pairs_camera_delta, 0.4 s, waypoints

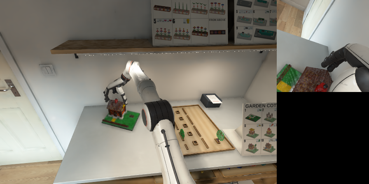R -163 65 935, 2 86 51, -95 -14 28, 130, tips 21 -9 177, 34 142 178, 9 142 178, -14 56 89, -31 56 81. Base. Camera 704, 0 -84 -54

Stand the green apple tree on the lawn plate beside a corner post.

position x=+1 y=-21 z=-21 grip=-1 thumb thumb_x=+0 thumb_y=+0 thumb_z=+0 index index_x=+0 index_y=-1 index_z=+0 middle middle_x=-1 middle_y=+1 middle_z=+0 ring ring_x=+0 ring_y=+1 ring_z=+4 little little_x=+1 little_y=+0 little_z=+3 | base forward=+0 left=+0 turn_left=+0.0
